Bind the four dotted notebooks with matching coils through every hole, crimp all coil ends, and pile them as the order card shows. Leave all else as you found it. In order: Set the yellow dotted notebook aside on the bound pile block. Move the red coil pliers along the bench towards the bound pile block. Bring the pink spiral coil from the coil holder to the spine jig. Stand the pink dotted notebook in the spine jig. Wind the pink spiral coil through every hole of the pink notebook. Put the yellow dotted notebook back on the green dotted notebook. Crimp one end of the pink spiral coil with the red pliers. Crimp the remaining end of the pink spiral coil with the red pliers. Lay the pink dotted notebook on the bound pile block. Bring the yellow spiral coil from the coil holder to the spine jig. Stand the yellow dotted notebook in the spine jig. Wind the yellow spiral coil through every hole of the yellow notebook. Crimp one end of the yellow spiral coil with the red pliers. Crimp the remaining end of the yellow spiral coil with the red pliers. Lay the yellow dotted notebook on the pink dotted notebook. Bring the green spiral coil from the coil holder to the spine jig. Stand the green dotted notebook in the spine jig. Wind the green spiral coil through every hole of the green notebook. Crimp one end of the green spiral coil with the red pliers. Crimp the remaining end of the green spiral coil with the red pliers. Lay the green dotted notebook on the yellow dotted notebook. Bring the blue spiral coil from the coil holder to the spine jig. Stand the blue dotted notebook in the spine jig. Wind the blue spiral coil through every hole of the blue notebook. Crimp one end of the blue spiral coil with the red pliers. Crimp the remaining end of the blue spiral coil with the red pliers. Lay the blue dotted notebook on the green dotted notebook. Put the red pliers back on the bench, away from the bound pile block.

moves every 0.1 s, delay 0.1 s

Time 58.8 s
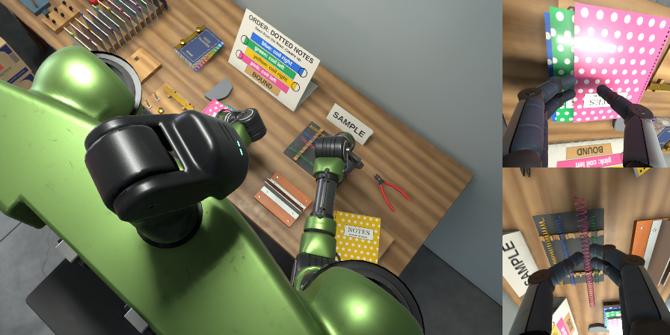C570 R562807368499600501433500425007t500488644i512512646m488513646e534738271 L475814396491599506421489561031t500524646i512477646m488477647e442741315

L462495529476500469500
L460496531476500468500
L460496531476500468500
L460497531477500468500
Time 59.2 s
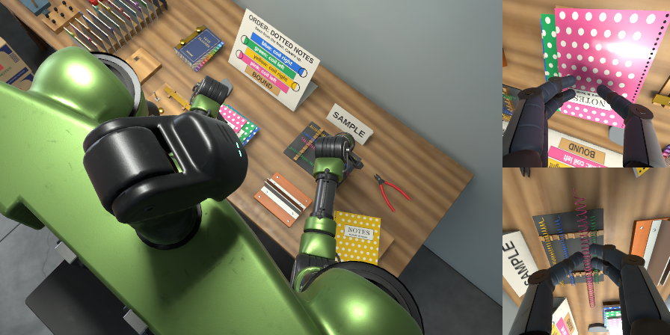C570 R562807368499600501433500425007t500488644i512512646m488513646e534738271 L464813405526594478425534556030t500524646i512477646m488477647e446741326

L461497529477500469500
L467497524481500473500
L474497517485500479500
L485497509491500488500
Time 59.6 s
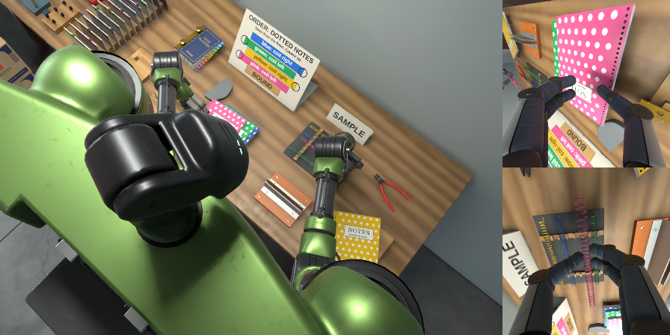C570 R562807369499600501433500425007t500488644i512512646m488513646e534738271 L452812414556571457443570543030t500524646i512477646m488477647e440736349

hold
hold
hold
hold
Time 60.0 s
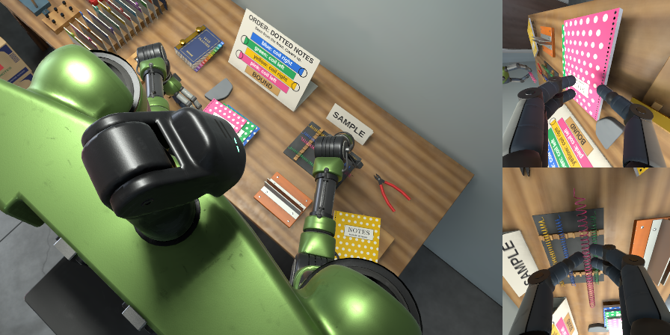C570 R562807369499600501433500425007t500488644i512512646m488513646e534738271 L449811415561564453449577538030t500524646i512477646m488477647e439734354

hold
Rt500507498
hold
hold
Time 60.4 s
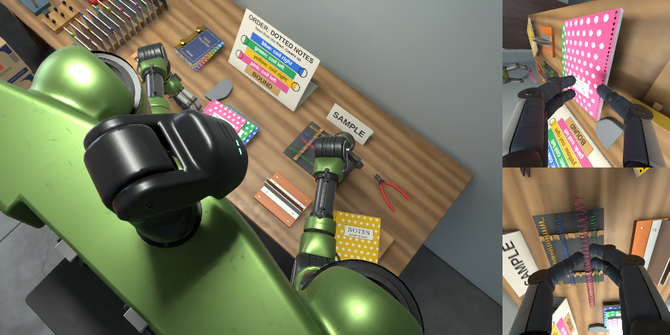C570 R562807369499600501433500425007t500488644i512512646m488513646e534738271 L449811415561564453449577539030t500524646i512477646m488477647e439734354

hold
Rt500508497m500492497
Ri500493497
Rt500507497
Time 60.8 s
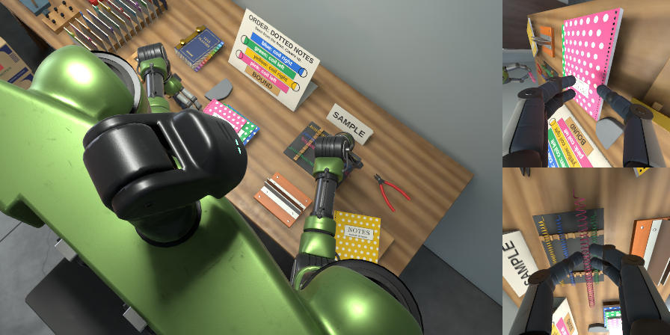C570 R562807369499600501433500425007t500487645i512512646m488512646e534738271 L450811415561564453449577539030t500524646i512477646m488477647e439734354

Rm500493497 L500499498
Ri500494498
Rt500507498
hold
hold
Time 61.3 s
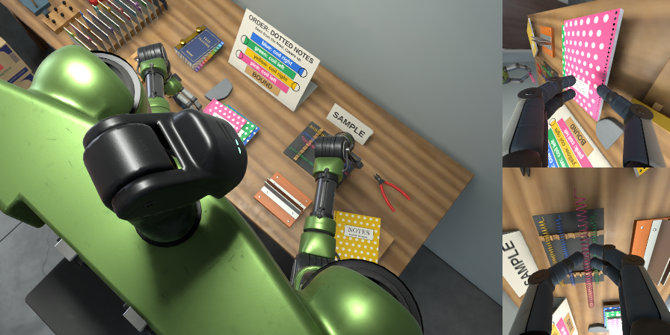C570 R562807369499600501433500425008t500487645i512512646m488512646e534738271 L450811415561564453449577539030t500524646i512477646m488477647e439734353

L500510498
L499521498
L501527496
Rt500506498m500494498 L504525494501499499500
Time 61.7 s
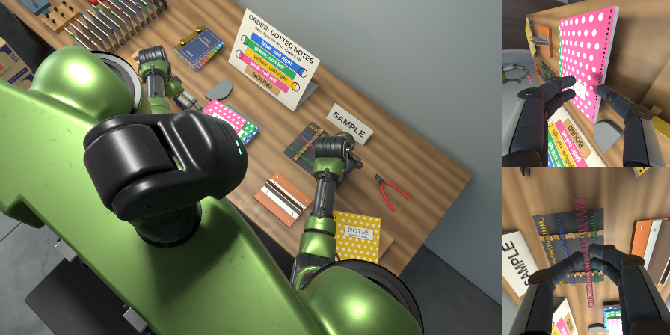C570 R562807369499600501433500425008t500487645i512512646m488512646e534738271 L449816415561564453449577538030t500524646i512477646m488477647e438733356

Ri500495498m500495498 L510517491
L513509489
L511503490
hold
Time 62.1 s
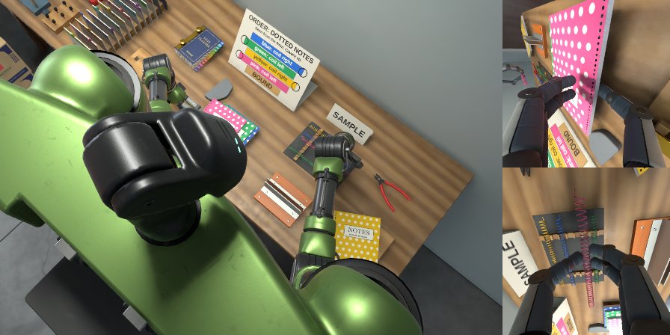C570 R562807369499600501433500425008t500487645i512512646m488512646e534738271 L453821412562564454449577539031t500524646i512477646m488477647e439734354

hold
Lt500499500i500503500m500504500
Li500504500m500505500
Li500504500m500505500
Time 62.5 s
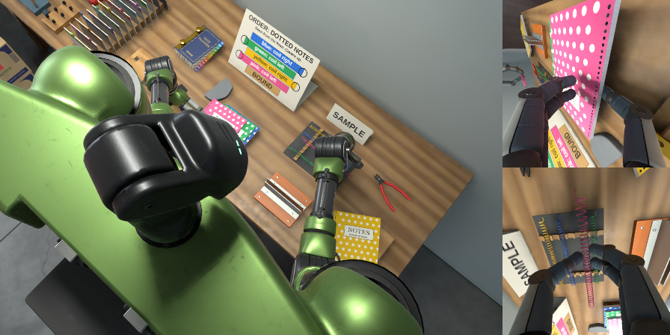C570 R562807369499600501433500425008t500487645i512512646m488512646e534738271 L453821412562564454449577539028t500524646i512479646m488479647e440734353

L501499498i500504500m500505500
L501499498i500504500m500505500
Li500504501m500505500
Li500504500m500505500
